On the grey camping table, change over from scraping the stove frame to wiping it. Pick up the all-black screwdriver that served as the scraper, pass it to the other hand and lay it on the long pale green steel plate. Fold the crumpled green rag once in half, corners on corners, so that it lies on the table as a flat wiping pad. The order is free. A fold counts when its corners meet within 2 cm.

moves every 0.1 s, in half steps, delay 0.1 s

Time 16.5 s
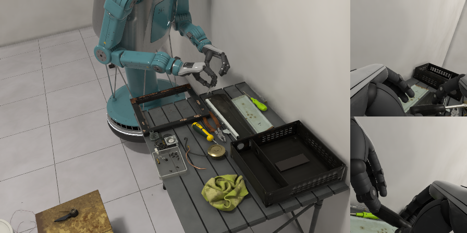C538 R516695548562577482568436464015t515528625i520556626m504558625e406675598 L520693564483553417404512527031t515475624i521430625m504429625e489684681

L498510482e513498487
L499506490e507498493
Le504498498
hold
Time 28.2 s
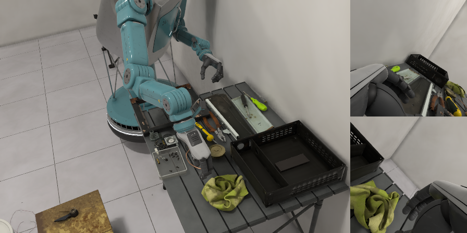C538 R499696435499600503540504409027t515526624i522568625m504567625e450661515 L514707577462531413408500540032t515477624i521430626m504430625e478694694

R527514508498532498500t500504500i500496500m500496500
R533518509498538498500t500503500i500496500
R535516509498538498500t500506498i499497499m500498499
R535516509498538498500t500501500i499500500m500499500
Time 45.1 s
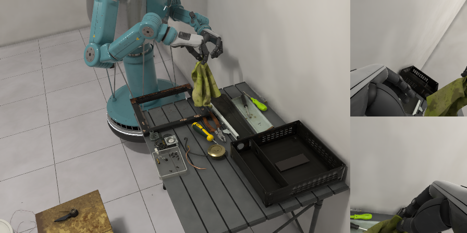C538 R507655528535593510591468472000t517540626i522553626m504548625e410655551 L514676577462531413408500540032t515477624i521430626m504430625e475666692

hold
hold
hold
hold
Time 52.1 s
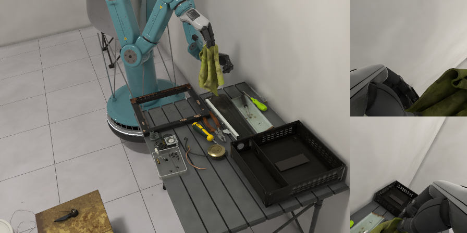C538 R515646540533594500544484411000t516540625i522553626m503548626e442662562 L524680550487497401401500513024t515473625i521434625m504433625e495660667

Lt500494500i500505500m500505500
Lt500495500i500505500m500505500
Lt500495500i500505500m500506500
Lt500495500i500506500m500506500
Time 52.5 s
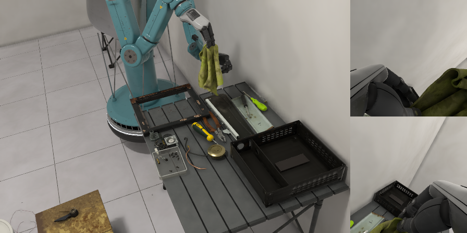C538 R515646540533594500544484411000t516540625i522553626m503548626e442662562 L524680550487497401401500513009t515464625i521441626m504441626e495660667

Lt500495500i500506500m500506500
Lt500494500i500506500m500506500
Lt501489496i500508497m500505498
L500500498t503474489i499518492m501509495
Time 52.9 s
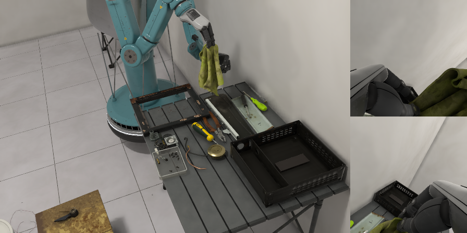C538 R515646540533594500544484411000t516540625i522553626m503548626e442662562 L524680550487497401401500513000t515461625i521446626m504447626e495660667

Lt505462480i498526487m501513493e510498497
L500500496
Li494522488
Lt505464480i496523487e510498499
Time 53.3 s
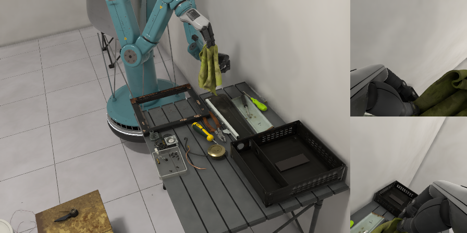C538 R515646540533594500544484411000t516540625i522553626m503548626e442662562 L524680550487497401401500513000t514458625i522449626m505449625e496660666

hold
hold
Li496523488
hold
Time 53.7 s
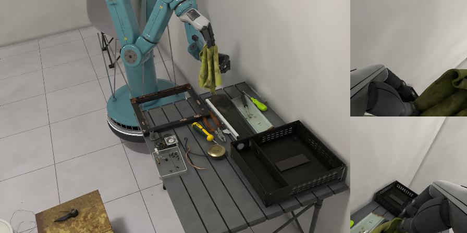C538 R515646540533594500544484411000t516540625i522553626m503548626e442662562 L524680550487497401401500513000t515458625i522449625m505449625e498660666

hold
hold
hold
hold
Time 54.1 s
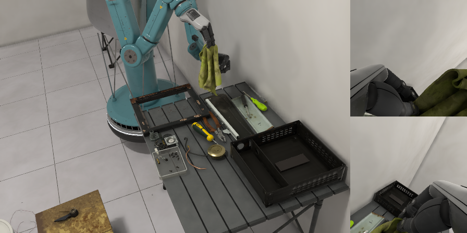C538 R515646540533594500544484411000t516540625i522553626m503548626e442662562 L524680550487497401401500513000t515458625i522449625m505449625e498660666

hold
hold
hold
hold
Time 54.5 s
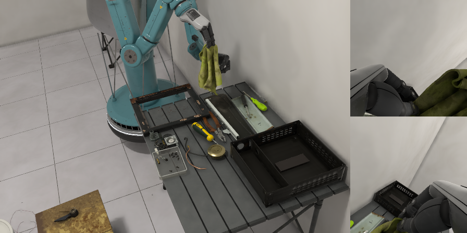C538 R515646540533594500544484411000t516540625i522553626m503548626e442662562 L524680550487497401401500513000t515458625i522449625m505449625e498660666

hold
hold
hold
hold
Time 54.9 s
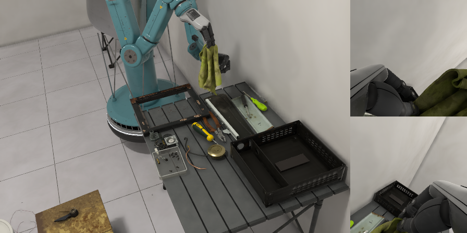C538 R515646540533594500544484411000t516540625i522553626m503548626e442662562 L524680550487497401401500513000t515458625i522449625m505449625e498660666

hold
hold
hold
hold
hold
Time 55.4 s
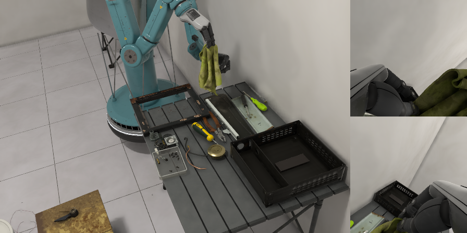C538 R515646540533594500544484411000t516540625i522553626m503548626e442662562 L524680550487497401401500513000t515458625i522449625m505449625e498660666

hold
hold
hold
hold
hold
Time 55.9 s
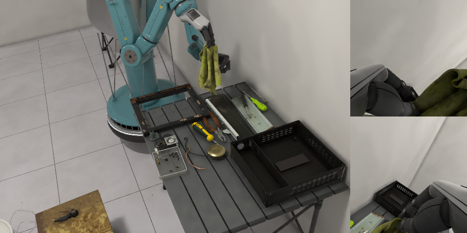C538 R515646540533594500544484411000t516540625i522553626m503548626e442662562 L524680550487497401401500513000t515458625i522449625m505449625e498660666

hold
hold
hold
hold
hold
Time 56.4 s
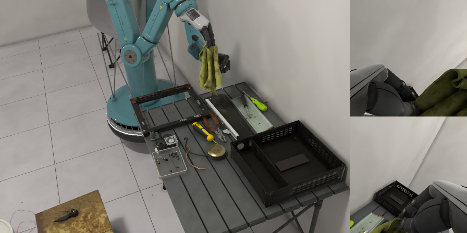C538 R515646540533594500544484411000t516540625i522553626m503548626e442662562 L524680550487497401401500513000t515458625i522449625m505449625e498660666

hold
hold
hold
hold
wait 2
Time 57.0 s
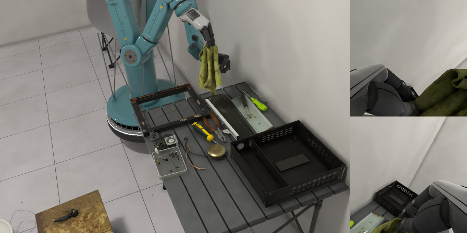C538 R515646540533594500544484411000t516540625i522553626m503548626e442662562 L524680550487497401401500513000t515458625i522449625m505449625e498660666

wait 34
L498498498502504500500
L496496494504510500500
L493492493508520499500e511502511
L491486493512528499500e511504517
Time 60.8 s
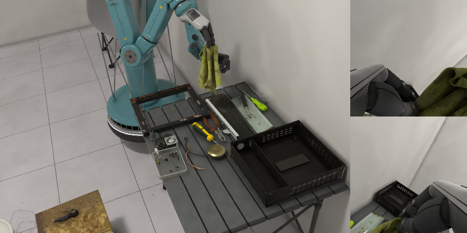C538 R515646540533594500544484411000t516540625i522553626m503548626e442662562 L523680549483498401401500517000t515458625i522449625m505449625e498660667

L490482499514532497500e514506523
L488482505515536493500e518504525
L491484513517536491500e518504527
L494486519517530491500e518502525
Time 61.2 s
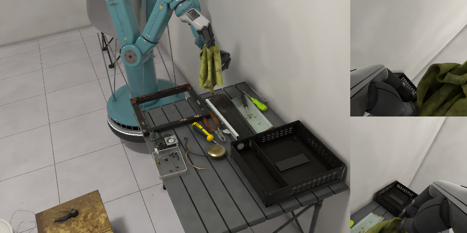C538 R515646540533594500544484411000t516540625i522553626m503548626e442662562 L520677549462508408408500538000t515458625i522449625m505449625e501661671

L494486521513524491500e514502521
L497492516509518493500e511500515
L499496510506510498500e507500507
Le504500504
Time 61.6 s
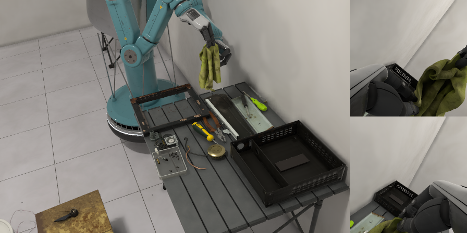C538 R515646540533594500544484411000t516540625i522553626m503548626e442662562 L518675553447520418416500554000t515458625i522449625m505449625e504661675

hold
hold
hold
hold
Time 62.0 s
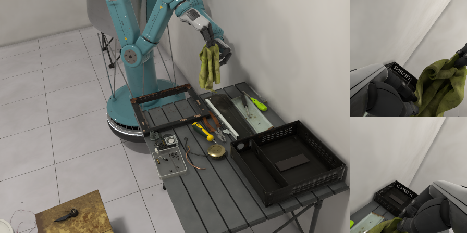C538 R515646540533594500544484411000t516540625i522553626m503548626e443662562 L518675554446521419417500555000t515458625i522449625m505449625e504661675

hold
hold
Le520494504
Le539488509
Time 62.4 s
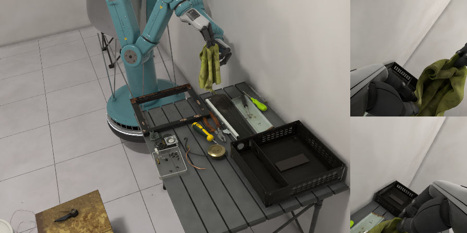C538 R515646540533594500544484411000t516540625i522553626m503548626e443662562 L518675554446521419417500555000t515458625i522449625m505449625e504661675

Le543486508
Le535488505
Le528490504
hold
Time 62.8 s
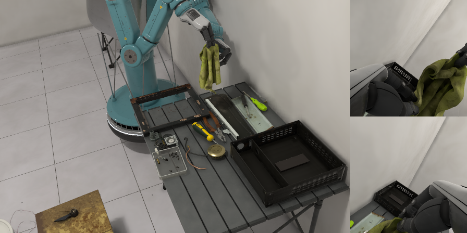C538 R515646540533594500544484411000t516540625i522553626m503548626e442662562 L518675554446521418417500555000t515458625i522449625m505449625e511659677

Le520490502
L510500501
L504502500500500500500
hold
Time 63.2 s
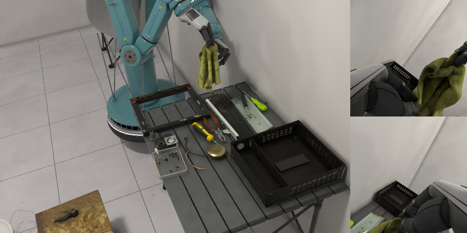C538 R514646540534594500544484411000t516540625i522553626m503548626e443662562 L517675554446520419417499555000t515458625i522449625m505449625e513658677

hold
hold
hold
L498502498
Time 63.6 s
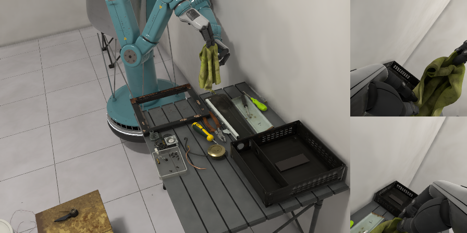C538 R515646540534594500544484411000t516540625i522553626m503548626e442662562 L516675554446520419417499555000t515458625i522449625m505449625e513658677

L492502497
L486500495
L486496495
L492500497
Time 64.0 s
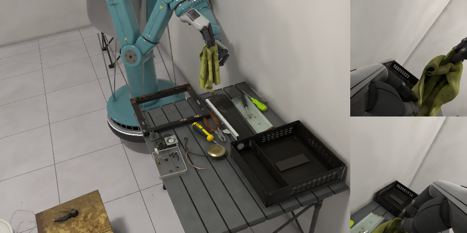C538 R515646540533594500544484411000t516540625i522553626m503548626e442662562 L515675553446520419417499555000t515458625i522449625m505449625e511659676

hold
hold
hold
hold
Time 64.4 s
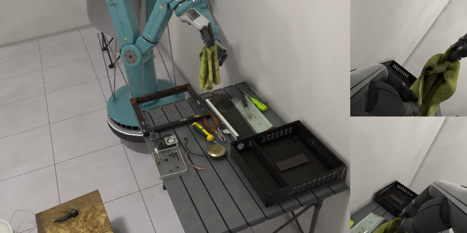C538 R515646540533594500544484411000t516540625i522553626m503548626e442662562 L514675553446520419417499555000t515458625i522449625m505449625e510659676

hold
L498500500
L486496501504504498500
L466492501508508495500
L446486505513512493500e486506505
L435478510517512489500e485508507
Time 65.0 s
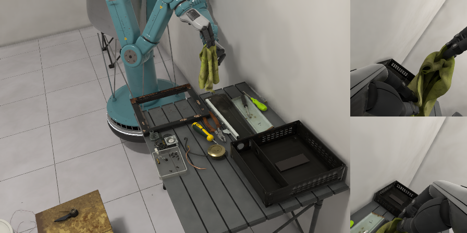C538 R515646540533594500544484411000t516540625i522553626m503548626e442662562 L511675553444524421418499558000t515458625i522449625m505449625e508660676

L437472517523508484500e481508510
L448466526525502482500e475510510
L465458533523494482500e473510510
L485456539519486484500e475508510
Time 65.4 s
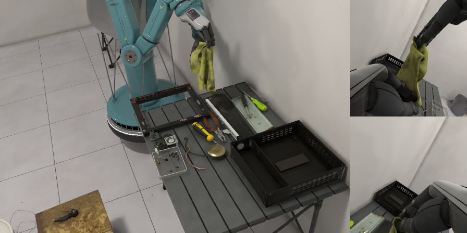C538 R515646540533594500544484411000t516540625i522553626m503548626e443662562 L498670556443541429421498562000t515458624i522449625m505449626e504662678

L501456540515480487500e479506510
L509462537511478489500e482504506
L510472529507482493500e486504503
L507484517506490498500
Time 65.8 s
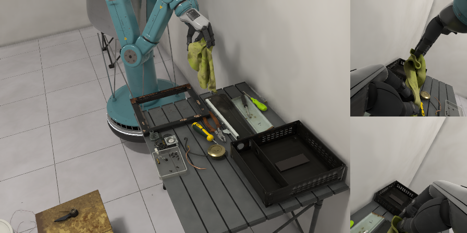C538 R515646540533594500544484411000t516540625i522553626m503548626e442662562 L498660565459555427413500549000t515458624i522449626m505449626e498664680

L502494506502496500500
hold
hold
L500500500
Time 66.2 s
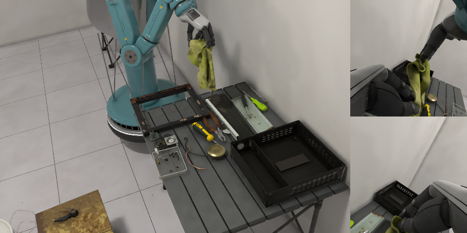C538 R515646540533594500544484411000t516540625i522553626m503548626e443662562 L499659567462556426411500546000t515458624i522449626m505449626e497664680

hold
R498500496500498498500
R495502492502496496500
R493504485503490494500
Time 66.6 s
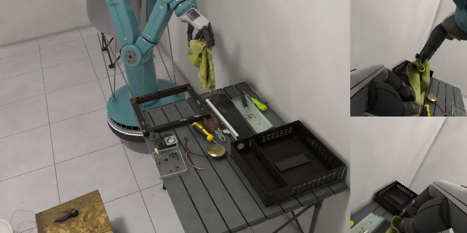C538 R515646540534594500545484412000t516540625i522553626m503548626e441662562 L499659567462556426411500546000t514458624i522449626m505449626e498664680

R490508479505486492500
R485510469507480487500
R481510463509476485500
R474512458509474483500
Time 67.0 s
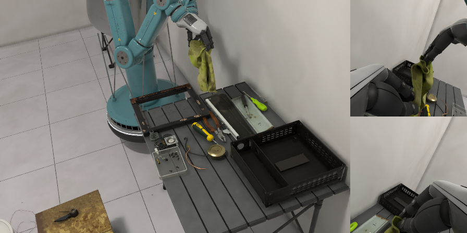C538 R513647536539592507552484416000t516540625i522553626m504548626e434662561 L499659567461556426411500546000t515458624i522449626m505449626e498664680

R470512458508472481500
R459514461510470479500
R447514468512472479500
R432514478514482479500
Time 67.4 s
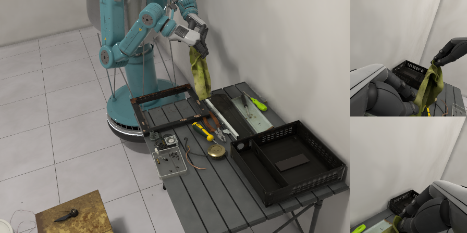C538 R507650528547585522566482427000t517540625i522553626m504548625e419661560 L499659567461556426411500546000t515458624i522449626m505449626e498664680

R421516487516492481500
R408518500518498480500
R399518511519500482500e436490580
R398518525519498484500e429478582
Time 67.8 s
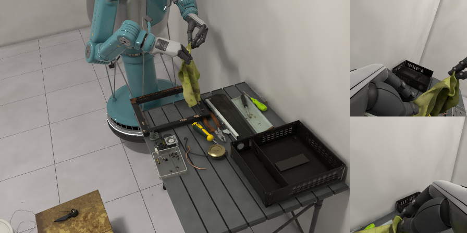C538 R491652526557574536570480431000t517540625i522553626m504548625e403659569 L499659567461556426411500547000t515458624i522449626m505449626e498664680

R401520538519496484500e410456574
R406522550519496486500e400436573
R411520558519496486500e406426574
R417518561519496488500e422422571
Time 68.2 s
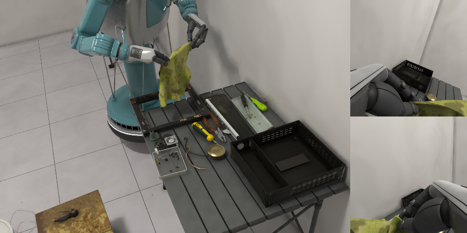C538 R471656533564562545568481429000t517541625i522552626m504548625e385651585 L499659567461556427412500547000t515458624i522449626m505449626e497664680

R427518560517496489500e437422560
R440514553515496491500e458438548
R453512542511496493500e479462538
R468508529508498495500
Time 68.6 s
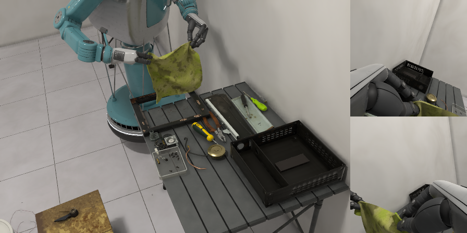C538 R455658545568551553568483429000t517541625i522552626m504546625e372636598 L499659567461556426411500547000t514458624i522449626m505449626e498664680

R481504518506498496500
R491502509
hold
hold
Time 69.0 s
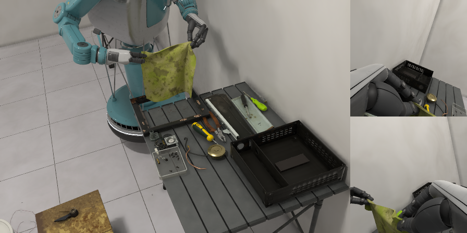C538 R450659549569547556568484429000t517541625i522552626m504546624e372633603 L499659567461556426411500546000t514458624i522449626m505449626e497664680

hold
hold
hold
hold
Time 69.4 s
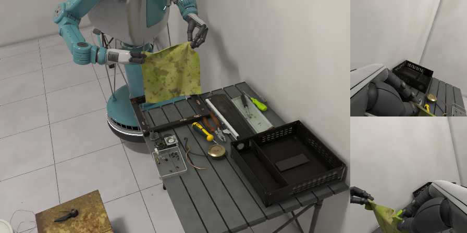C538 R450659549568547556569484429000t517541625i522552626m504546624e371633603 L499659567462556426411500546000t514458624i522449626m505449626e497664680

hold
hold
hold
hold
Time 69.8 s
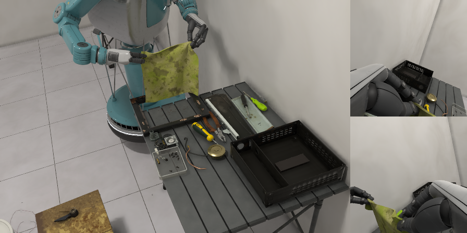C538 R450659549568547556569484429000t517541625i522552626m504546624e371633603 L499659567462556426411500546000t514458624i522449626m505449626e497664680

hold
hold
hold
hold
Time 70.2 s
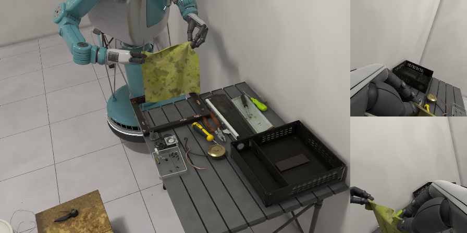C538 R450659549568547556569484429000t517541625i522552626m504546624e371633603 L499659567462556426411500546000t514458624i522449626m505449626e497664680

hold
hold
hold
hold
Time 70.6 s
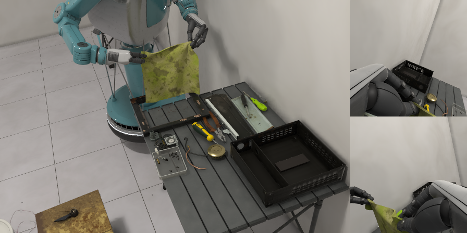C538 R450659549568547556569484429000t517541625i522552626m504546624e371633603 L499659567462556426411500546000t514458624i522449626m505449626e497664680

hold
hold
hold
hold
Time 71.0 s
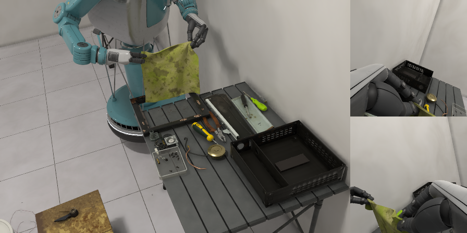C538 R450659549568547556569484429000t517541625i522552626m504546624e371633603 L499659567461556426411500546000t514458624i522449626m505449626e497664680

hold
hold
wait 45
R500504500 L499500506
R500510500500500502500 L495502512502500500500
